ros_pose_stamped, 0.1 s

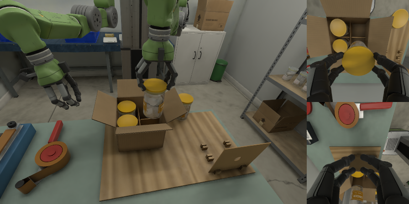R 558 -312 1027, 8 27 -96, -100 1 -8, 11, tips 19 -14 146, 18 14 147, -18 13 146, -18 -14 146. L 577 -26 1099, 1 0 -100, 2 100 0, 68, tips 19 43 146, 18 -41 146, -18 -41 146, -18 43 147. Base. Camera 997 -129 1365, -76 19 -62, 18 98 7
right_pose: {position: {x: 0.5579, y: -0.3121, z: 1.0272}, orientation: {x: -0.699, y: 0.700, z: 0.068, w: 0.127}}
right_gripper: {position: 0.0115}
right_thumb: {thumb_x: 0.0187, thumb_y: -0.0137, thumb_z: 0.1463}
right_index: {index_x: 0.0184, index_y: 0.0138, index_z: 0.1467}
right_middle: {middle_x: -0.0184, middle_y: 0.0134, middle_z: 0.1465}
right_ring: {ring_x: -0.0184, ring_y: -0.0139, ring_z: 0.1462}
left_pose: {position: {x: 0.5766, y: -0.0263, z: 1.0993}, orientation: {x: 0.008, y: 1.000, z: 0.000, w: 0.004}}
left_gripper: {position: 0.0682}
left_thumb: {thumb_x: 0.0194, thumb_y: 0.0433, thumb_z: 0.1465}
left_index: {index_x: 0.0184, index_y: -0.0409, index_z: 0.1463}
left_middle: {middle_x: -0.0184, middle_y: -0.0407, middle_z: 0.1463}
left_ring: {ring_x: -0.0184, ring_y: 0.0433, ring_z: 0.1466}
base: {forward: 0.0000, left: 0.0000, turn_left: 0.000}

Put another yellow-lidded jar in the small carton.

right_pose: {position: {x: 0.5581, y: -0.3119, z: 1.0272}, orientation: {x: -0.699, y: 0.700, z: 0.068, w: 0.127}}
right_gripper: {position: 0.0119}
right_thumb: {thumb_x: 0.0187, thumb_y: -0.0138, thumb_z: 0.1463}
right_index: {index_x: 0.0184, index_y: 0.0141, index_z: 0.1468}
right_middle: {middle_x: -0.0184, middle_y: 0.0144, middle_z: 0.1462}
right_ring: {ring_x: -0.0184, ring_y: -0.0142, ring_z: 0.1463}
left_pose: {position: {x: 0.5778, y: -0.0255, z: 1.0883}, orientation: {x: 0.008, y: 1.000, z: 0.002, w: -0.001}}
left_gripper: {position: 0.0532}
left_thumb: {thumb_x: 0.0189, thumb_y: 0.0245, thumb_z: 0.1437}
left_index: {index_x: 0.0184, index_y: -0.0116, index_z: 0.1403}
left_middle: {middle_x: -0.0184, middle_y: -0.0101, middle_z: 0.1393}
left_ring: {ring_x: -0.0184, ring_y: 0.0103, ring_z: 0.1396}
base: {forward: 0.0001, left: 0.0000, turn_left: 0.000}
